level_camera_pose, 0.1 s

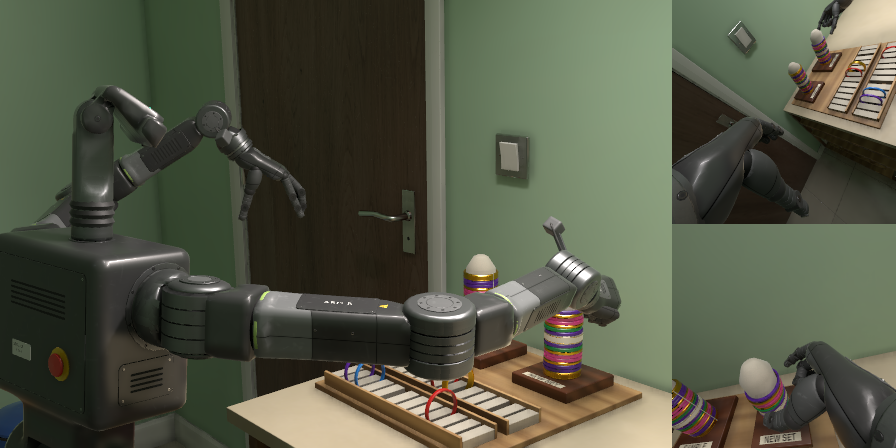R 399 515 1560, -21 62 76, 96 -3 28, 51, tips 15 2 124, 15 92 126, 6 43 74, -10 39 64, -21 39 59. L -144 396 1867, 0 100 0, -99 0 -10, 96, tips 15 12 123, 21 -106 124, 4 -106 125, -13 -107 122, -28 -104 102. Base. Camera 691, -1 22 98, 100 3 0
R600629640479562576596497528051t500500500i500500500m500500500r500500500l500500500 L464599717500600500401500490096t500500500i500500500m500500500r500500500l500500500 B500500500

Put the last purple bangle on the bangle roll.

R594628631482574565594495533051r500501501l500500501
